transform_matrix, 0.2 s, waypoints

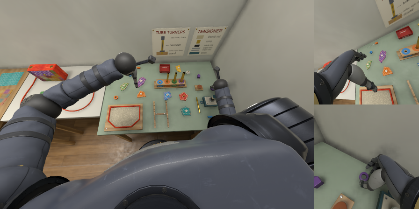R 403 -596 839, 42 -7 -91, -15 -99 0, 28, tips 15 17 124, 15 77 125, 6 44 74, -10 40 66, -21 39 59. L 518 -28 1036, 0 0 -100, -100 0 0, 96, tips 15 12 123, 21 -106 124, 4 -106 125, -13 -107 122, -28 -104 102. Base. Camera 108 -21 1499, 41 -14 -90, -33 -94 0
right matrix: 0.896 -0.149 0.418 0.403 -0.134 -0.989 -0.065 -0.596 0.423 0.003 -0.906 0.839; gripper: 0.028; thumb: 0.015 0.017 0.124; index: 0.015 0.077 0.125; middle: 0.006 0.044 0.074; ring: -0.010 0.040 0.066; little: -0.021 0.039 0.059
left matrix: 0.000 -1.000 0.000 0.518 -1.000 0.000 0.001 -0.028 -0.001 0.000 -1.000 1.036; gripper: 0.096; thumb: 0.015 0.012 0.123; index: 0.021 -0.106 0.124; middle: 0.004 -0.106 0.125; ring: -0.013 -0.107 0.122; little: -0.028 -0.104 0.102
base: 0.000 0.000 0.000

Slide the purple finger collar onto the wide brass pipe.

right matrix: 0.896 -0.149 0.418 0.403 -0.134 -0.989 -0.065 -0.596 0.423 0.003 -0.906 0.824; ring: -0.010 0.040 0.065; little: -0.021 0.040 0.059
